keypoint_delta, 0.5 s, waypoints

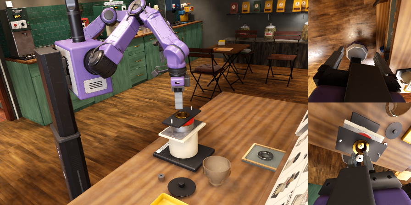R 68 399 938, 0 100 1, -11 1 -99, 23. L 53 380 1591, 0 100 0, 52 0 -85, 94. Base. Camera 633, -3 38 93, 100 8 0

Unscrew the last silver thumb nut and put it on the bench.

R404527415503501475493500525 L500500500 B500500500
